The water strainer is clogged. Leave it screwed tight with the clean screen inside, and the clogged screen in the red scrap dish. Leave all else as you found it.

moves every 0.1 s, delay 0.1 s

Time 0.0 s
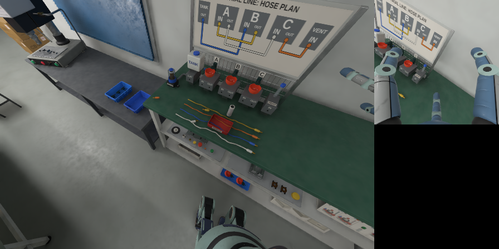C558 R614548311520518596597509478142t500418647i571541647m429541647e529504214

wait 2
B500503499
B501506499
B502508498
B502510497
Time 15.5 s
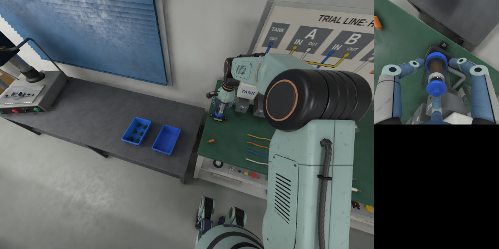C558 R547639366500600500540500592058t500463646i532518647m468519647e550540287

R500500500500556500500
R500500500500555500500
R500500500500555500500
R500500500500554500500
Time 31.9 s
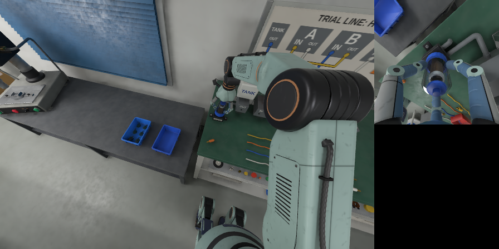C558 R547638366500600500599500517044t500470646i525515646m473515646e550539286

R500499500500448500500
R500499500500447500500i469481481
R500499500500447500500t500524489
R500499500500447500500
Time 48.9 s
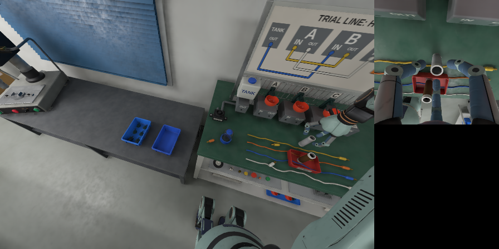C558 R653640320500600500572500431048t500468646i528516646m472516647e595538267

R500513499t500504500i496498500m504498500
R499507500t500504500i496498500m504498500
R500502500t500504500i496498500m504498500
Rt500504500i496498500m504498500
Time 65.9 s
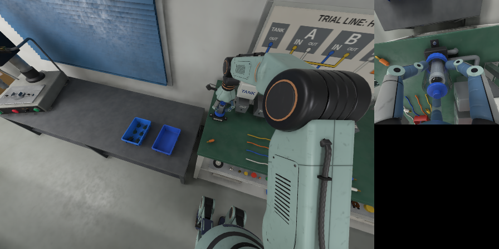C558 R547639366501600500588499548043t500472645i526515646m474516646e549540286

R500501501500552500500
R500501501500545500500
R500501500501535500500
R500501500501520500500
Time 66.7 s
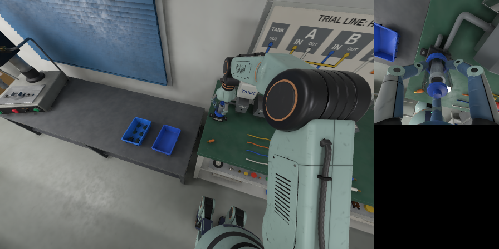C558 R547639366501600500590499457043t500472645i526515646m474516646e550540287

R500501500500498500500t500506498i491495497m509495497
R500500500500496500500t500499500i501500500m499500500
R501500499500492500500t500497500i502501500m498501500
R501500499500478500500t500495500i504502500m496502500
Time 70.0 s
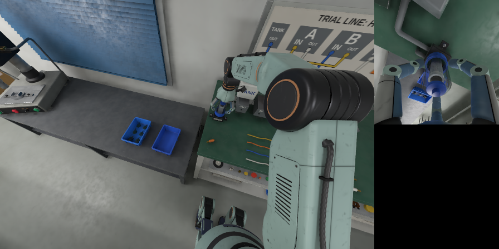C558 R547638365501600500472501404057t500463647i532518646m468518646e550539286

Rt500505500
R500500500500503500500t500505500i497498500m503498500
R500500500500510500500t500501500i497498501m503498501
R500500500500520500500i497498501m500499501
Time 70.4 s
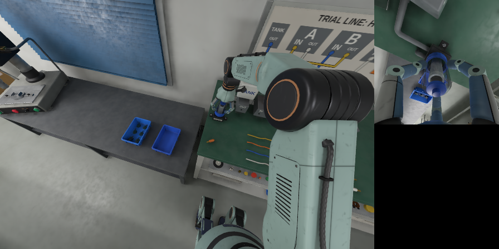C558 R547638365501600500467501405048t500469647i528516646m472517646e550539286

R500500500500535500500t500506498i494497498m506496498
R500501500500547500500t500518493i481490491m519489491
R500501500500552500500t500527489i470484483m530482483
R500500500500553500500t500528487i468483481m532481481
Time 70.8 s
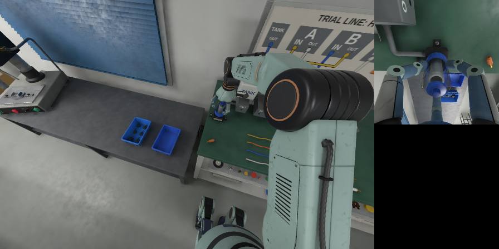C558 R547639365501600500422501438044t500470646i526514646m474516646e550539286

R500500500500553500500t500526488
R499500500501552500500
R499500500501554500500m531480481
R499500500500554501500i468484481
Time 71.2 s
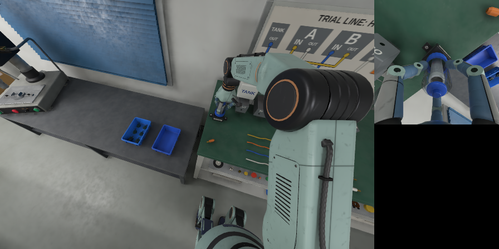C558 R547639365501600500403501523043t500471646i526514646m474516646e550539286

R500500500500554501500
R500500500501553500500
R500499500501552500500
R500499500500553500500
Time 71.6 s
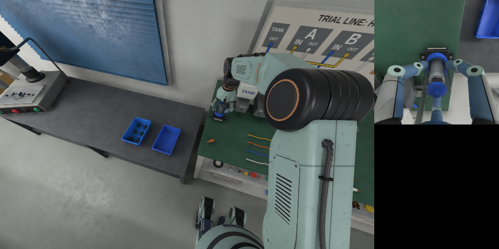C558 R547639365501600500441500580043t500471646i526514646m474516646e550539286

R500500500500554500500
R500500500501553500500
R500499500501554500500
R501500500501553501500
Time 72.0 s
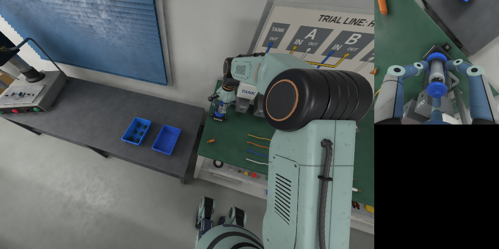C558 R547639365501600500517500599043t500472646i526514646m474516646e550540286

R501500500501553501500
R501499500500553500500
R501500500500554500500
R501500500501553500500i468485482
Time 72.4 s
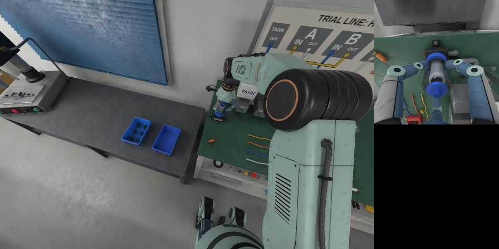C558 R547639365500600500583500556043t500471646i526514646m474516646e550540286

R501499499501552500500
R501500499500552500500
R501500499500546500500
R501499499500537500500
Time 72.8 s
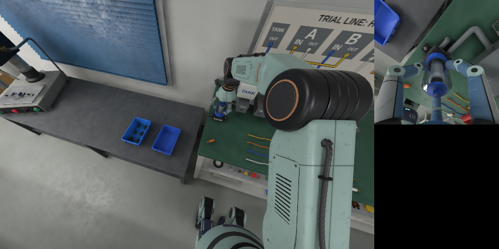C558 R547639365500600500598500482043t500471646i526514646m474516646e550540286

R501499499500521500500
hold
hold
Rt500519492i474488487m525485487
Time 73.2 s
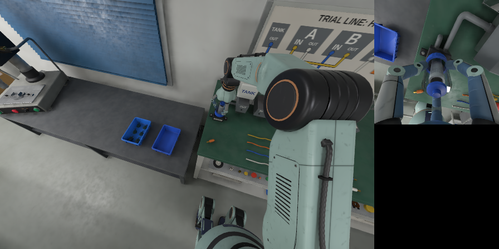C558 R547639366500600500590500457043t500471646i526514646m474515646e550540286

R500499499500499499500t500507498i491496497m509495497
R500499499500496499500t500499500i501500500m499500500
R500500499500491500500t500497500i502501500m497501500
R500500499500479500500t500496500i504502500m496502500
R500500499500465500500t500495500i504503500m496503500
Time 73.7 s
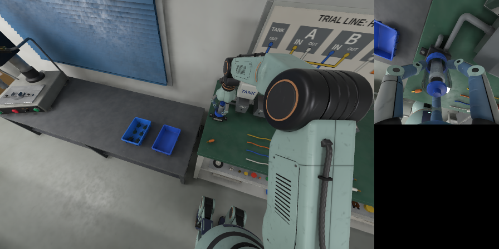C558 R547639365501600500594500467049t500468646i528516646m471516646e550539286

R500500500499453500500t500495500i504503500
R500500500499447499500t500497500i502502500
R500500500500445500500
R500500500500445500500
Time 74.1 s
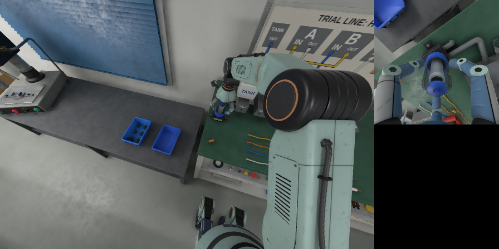C558 R547639365501600500593499537058t500463646i532519646m468519646e550539286

R501500500500444500500
R500500500499444500500
R500500500499444500500
R500500500500445500500
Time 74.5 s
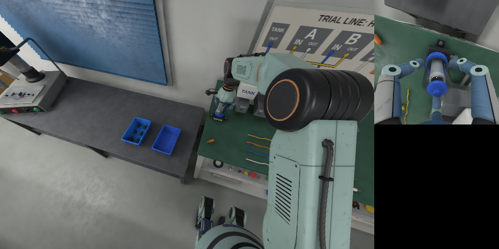C558 R547639365501600500544500590058t500463646i532519646m468519646e550539286

R500500500500445500500
R500500500500445499500
R500500500500443499500
R500500500499444500500
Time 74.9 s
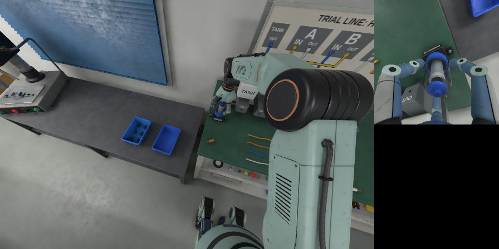C558 R547639365501600500462500593058t500463646i532519646m468519646e550539286

R500500500499444500500
R500500500500444500500
R500500500500445500500
R500500500500444499500
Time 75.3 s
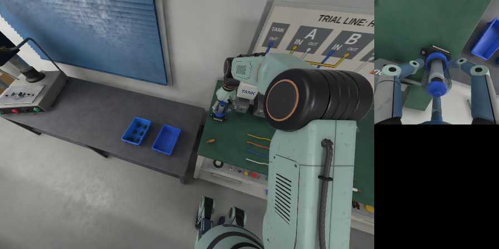C558 R547639365500600500406500534058t500463646i532519646m468519646e550539286

R500500500500443499500
R500500500500444500500
R500500500499445500500
R500500500499445500500
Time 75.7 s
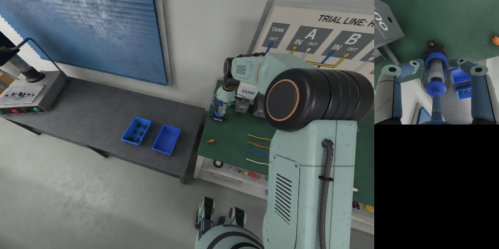C558 R547639365501600500418501442058t500463646i532519646m468519646e550540286

R500500500500454500500
R500500500500463500500
R500500500500479500500
hold
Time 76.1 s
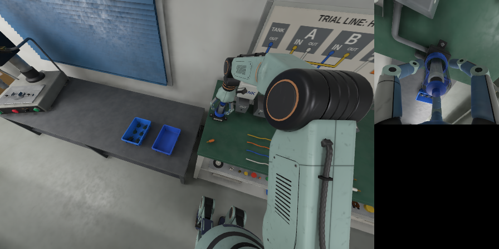C558 R547639365501600500465500406058t500463646i532519646m468519646e550540286

hold
hold
Rt500504500i496497500m504498500
hold
Rt500504500m504498500
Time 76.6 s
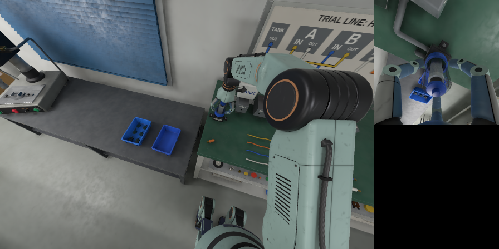C558 R547639365500600500470500405054t500465646i530518646m469518646e550540286

R500500500500503500500t500504500i496498500m504498500
R500500500500511500500t500504500i496498500m504497500
R500500500500520500500t500499500
R500500500500535500500t500504499i494497498m506496498
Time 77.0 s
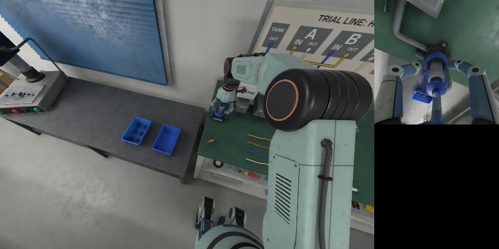C558 R547639365500600500463500407047t500468646i527516646m473517647e550540286

R500500500501547500500t500515495i481490492m518488492
R500501500501552500500t500525489i470484483m529482483
R500500500500553500500t500526488i468483481m531480481
R500500500500553500500i469483482
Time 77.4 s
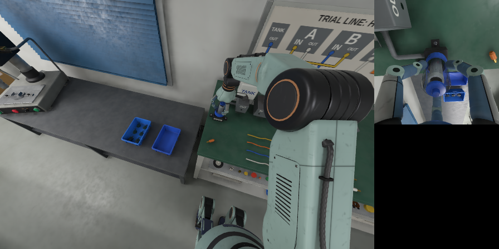C558 R547639365501600501415501447044t500470646i525514646m474516646e550539286

R500500500500553500500
R500500500500552500500
R500500500500553500500
R500500500501553500500
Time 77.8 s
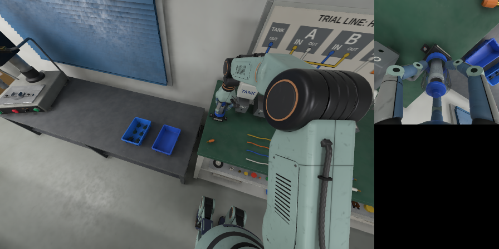C558 R547639365501600500403501524043t500470646i525514646m474516646e550540286

R501500500501553501500
R501500500500553501500
R501500500500552500500
R500500500500553500500
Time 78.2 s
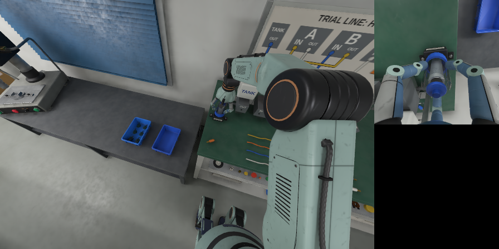C558 R547639365500600500450500586043t500471645i525515646m474516646e550540286

R501500500500553500500
R501500500500553500500
R501500499501553500500
R501500499501553500500
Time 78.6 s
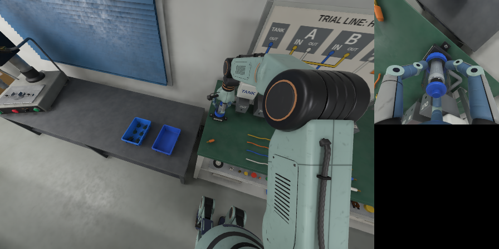C558 R547639366501600500527500596043t500471645i525514646m475516646e550540287

R501500499500553500500
R500500499500553500500
R500500499501553500500
R500500499501552500500
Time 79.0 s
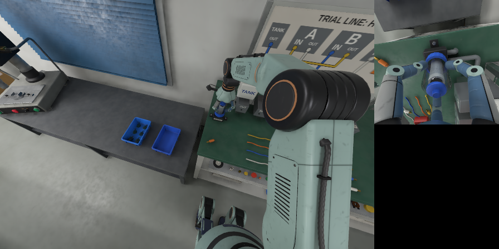C558 R547640365501600500592499539043t500471645i525514646m475517646e550540286

R500500499500552500500i469483482m530478481
R500500499500545500500
R500499499500536500500
R500499499500520500500
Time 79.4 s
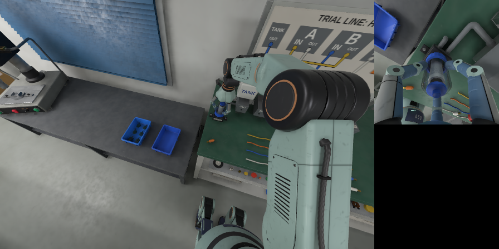C558 R547640366501600500595499469043t500470645i525514646m474516646e550540287

R500500499500507500500
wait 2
Rt500513496i483491493m516488493
R500499499500499500500t500501500i499500500m501500500
R499499499500496500500t500498500i502501500m498501500
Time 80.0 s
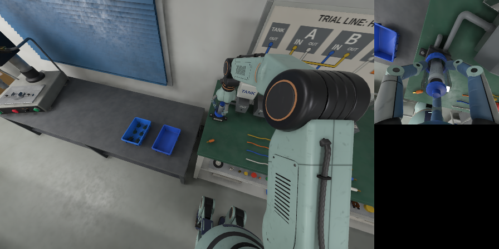C558 R547640366501600500590499457044t500470646i525515646m474516646e550540287

R499500499500491500500t500496500i503502500m497502500
R500500499500479500500i503501500m497502500
R500500500500465500500
R500500500500454500500
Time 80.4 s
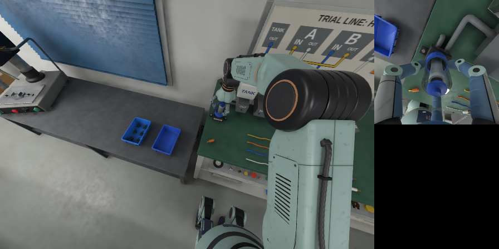C558 R547639365501600500596500473051t500466646i529517646m471518646e550540286

R500500500500447500500i501501500
R500500500500445500500t500499500i502501500m498500500
R500500500500444499500t500498500i502501500
R500500500500444499500i502501500
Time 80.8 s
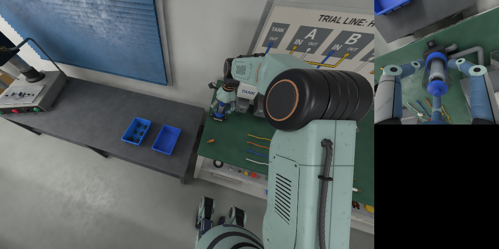C558 R547639365500600500589499546054t500465646i530517646m470519646e550540286

R500500500499444500500
R500500501499445500500
R500500501500444500500
R500500500500444500500
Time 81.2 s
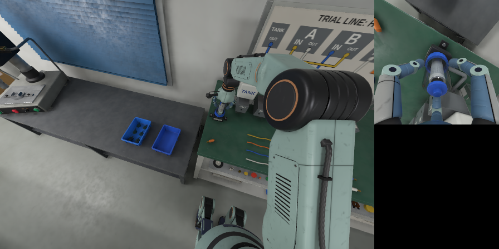C558 R547639365501600500524500597057t500464646i532518646m469519646e550540286

R500500499500445499500
R500500500499444499500
R500500500499445500500
R500501500499445500500
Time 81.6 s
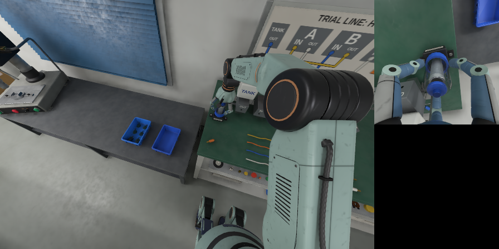C558 R547639365501600500443500582057t500464646i532518646m469519646e550540286

R500500500500444500500
R500500500500443500500
R500500500500444500500
R500500500500445499500
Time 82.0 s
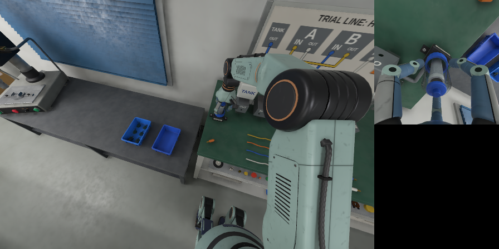C558 R547639365500600500401500511057t500464646i532518646m469519646e550540287

R500500500500444499500
R500500500500445500500
R500500500500446500500
R500500500500454500500
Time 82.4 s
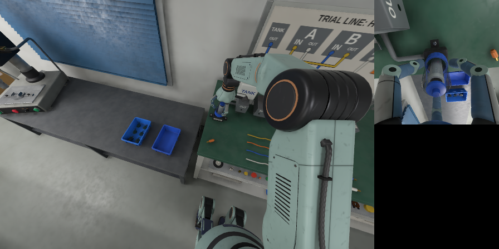C558 R547640365501600500425501434057t500464646i532518646m469519646e550540286

R500500500500463500500
R500500500500479500500
hold
hold
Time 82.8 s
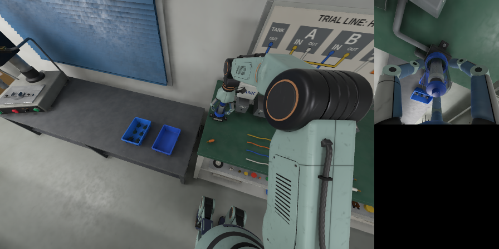C558 R547640365500600501470501405057t500464646i532518646m469519646e550540286

hold
Rt500504500i496498500m504498500
hold
Ri496498500m504498500
R500500500500503500500t500504500i496498500m504498500
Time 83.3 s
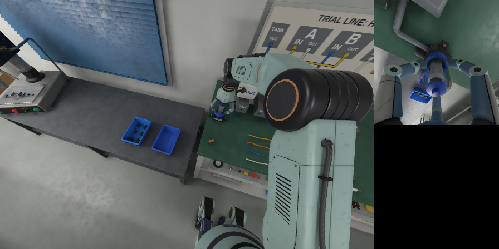C558 R547639365500600501470501405052t500466646i530517646m471517646e550540286

R500500500500511500500i496498500m503498500
R500500500500521500500t500499500i496498500m500499500
R500500500500536500500t500508498i488494496m511492496
R500500500500548500500t500519493i477487489m523485489
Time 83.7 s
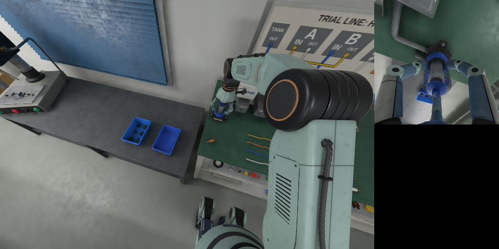C558 R547639365500600501455501411047t500468646i527515647m473517647e550540286

R500501500500554500500t500527488i468482481m532480481
R500500500500556500500i469483481
R500500500500556500500
R500500500500556500500i469484482
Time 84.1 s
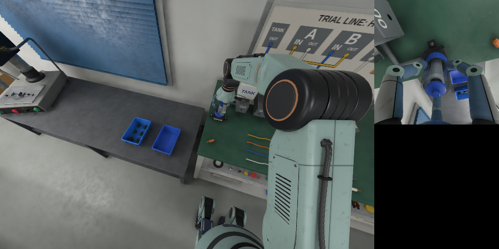C558 R547640365501600500405501468043t500470646i525514646m475516646e550540286

R500500500500556500500
R500500500500555500500
R501500500501555500500
R501500500501555500500
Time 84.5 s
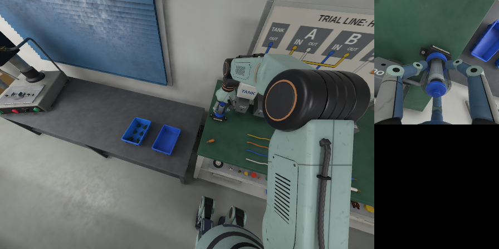C558 R547640365501600500418501558043t500470645i525514646m475516646e550540287

R500500500500556501500t500524489m530479481
R500500500500556501500
R501500500500555500500
R501500499500556500500
